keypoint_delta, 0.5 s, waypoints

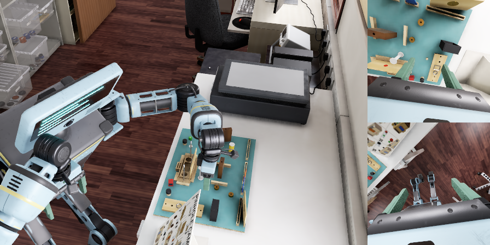R -326 924 732, 0 100 0, -62 0 -79, 110. L 106 1120 995, -1 100 0, -22 0 -98, 68. Base. Camera 1257, 1 65 76, 100 -1 0

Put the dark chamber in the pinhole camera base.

R500500500 L524526431505500499503500499
